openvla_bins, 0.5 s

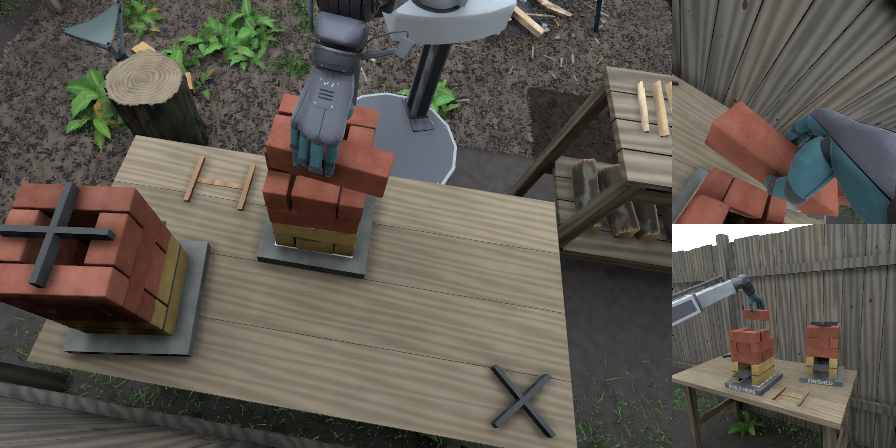R -8 -110 637, -3 43 90, -29 86 -42, 44, tips 15 17 122, 21 76 123, 4 76 123, -12 76 119, -28 87 105. Base. Camera 990, 4 -44 -90

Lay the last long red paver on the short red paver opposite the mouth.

103 148 190 129 117 105 81 128 128 128 128 128 128 128 128 128 128 128 128 128 127 128 128 128 128
